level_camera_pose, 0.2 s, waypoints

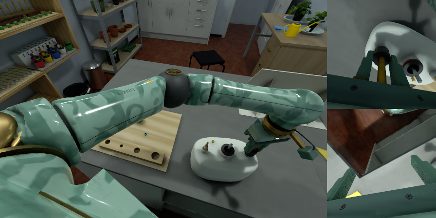R 369 409 -57, 0 100 0, -82 0 57, 110. L 305 440 223, 0 100 0, -99 0 -15, 31. Base. Head 35 47. Camera 597, 0 74 68, 100 0 0
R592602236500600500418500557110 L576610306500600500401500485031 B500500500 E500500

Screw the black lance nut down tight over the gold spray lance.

L576611306500600500400500502001
